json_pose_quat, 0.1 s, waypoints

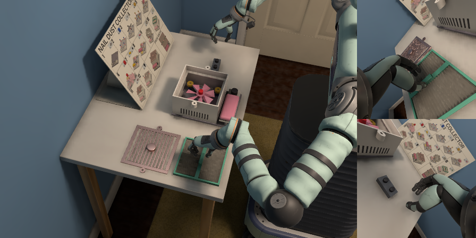R 495 -279 97, 0 0 -100, 96 29 0, 30, tips 13 18 104, 20 60 105, 5 60 105. L 443 248 49, 0 0 -100, -100 1 0, 25, tips 13 -21 104, 20 -58 105, 5 -58 105. Base. Camera 324 983 1166, 16 -60 -78, -96 -27 1
{"right": {"position": [0.495, -0.279, 0.097], "rotation": [0.001, -0.596, -0.803, -0.001], "gripper": 0.030, "thumb": [0.013, 0.018, 0.104], "index": [0.020, 0.060, 0.105], "middle": [0.005, 0.060, 0.105]}, "left": {"position": [0.443, 0.248, 0.049], "rotation": [0.000, 0.705, -0.709, 0.000], "gripper": 0.025, "thumb": [0.013, -0.021, 0.104], "index": [0.020, -0.058, 0.105], "middle": [0.005, -0.058, 0.105]}, "base": [0.000, 0.000, 0.000]}

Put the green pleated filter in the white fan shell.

{"right": {"rotation": [0.001, -0.600, -0.800, -0.002], "gripper": 0.029}, "left": {"position": [0.443, 0.249, 0.031], "rotation": [-0.005, 0.706, -0.708, 0.004], "gripper": 0.020, "thumb": [0.013, -0.026, 0.104], "index": [0.020, -0.056, 0.105], "middle": [0.005, -0.056, 0.105]}}
